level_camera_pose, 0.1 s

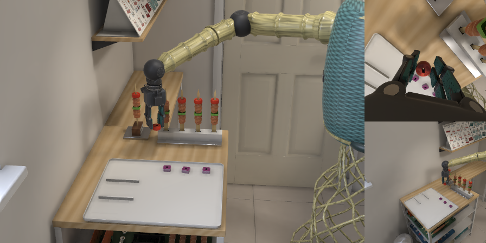R -117 899 1882, -1 100 0, 92 1 39, 37. Base. Camera 1049, 0 43 90, 100 0 0
R471725720499600500592501539037 B500500500

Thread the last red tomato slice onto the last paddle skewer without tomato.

R472713726500600499585500553027
